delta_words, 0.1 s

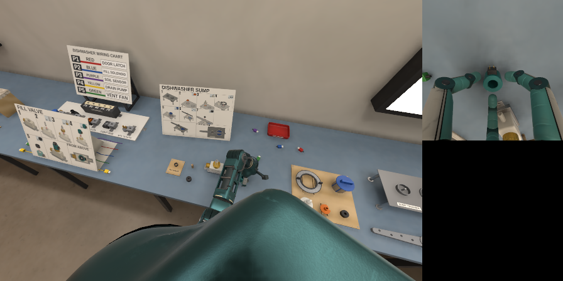R 164 820 360, 0 100 0, -94 -1 -35, 52, tips 0 -34 152, 30 17 152, -29 17 152. Base. Head -49 54. Camera 1678, 0 81 58, 100 0 0

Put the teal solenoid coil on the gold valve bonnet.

R down 12 tipaway 0 open 1t500501500i500500500m500500500 B500500500
